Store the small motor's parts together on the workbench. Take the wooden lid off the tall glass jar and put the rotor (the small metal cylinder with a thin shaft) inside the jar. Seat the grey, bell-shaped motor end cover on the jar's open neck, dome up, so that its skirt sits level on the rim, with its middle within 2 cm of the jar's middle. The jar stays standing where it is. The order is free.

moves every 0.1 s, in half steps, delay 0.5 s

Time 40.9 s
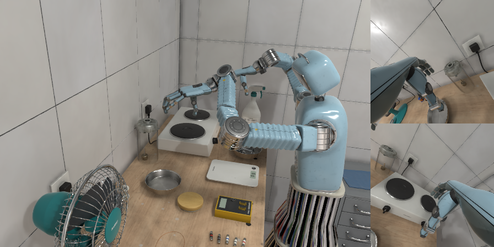C524 R569620633500600500410500543108t516523626i525655627m507655627r489656622l472656603e653596671 L501621561486599498599514508108t516473626i525349628m506348627r488348623l473346605e548615498

hold
hold
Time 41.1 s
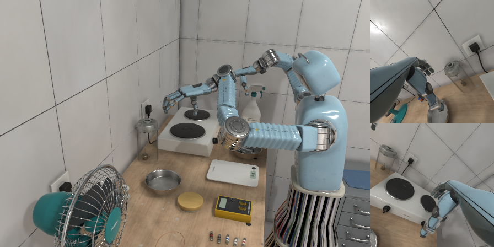C524 R569620633500600500410500543108t516523626i525655627m507655627r489656622l472656603e653596671 L501621561486599498599514508108t516473626i525349628m506348627r488348623l473346605e548615498

hold
hold
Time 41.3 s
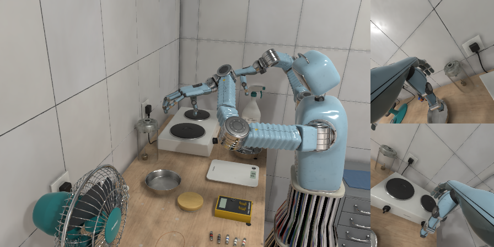C524 R569620633500600500410500543108t516523626i525655627m507655627r489656622l472656603e653596671 L501621561486599498599514508108t516473626i525349628m506348627r488348623l473346605e548615498

hold
hold
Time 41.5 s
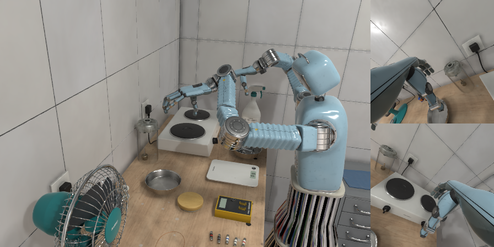C524 R569620633500600500410500543108t516523626i525655627m507655627r489656622l472656603e653596671 L501621561486599498599514508108t516473626i525349628m506348627r488348623l473346605e548615498

done
